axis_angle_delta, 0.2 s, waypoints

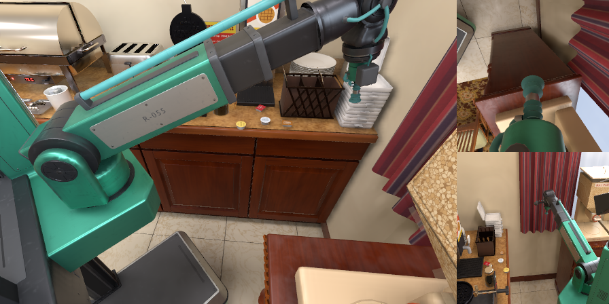R 571 -321 1216, 16 -18 -97, 78 -58 24, 40. Camera 65 -479 1474, 47 56 -68, 77 -64 0

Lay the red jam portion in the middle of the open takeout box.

position: 2.3 4.6 -1.4; rotation: -0.22 -0.93 0.30 8.2
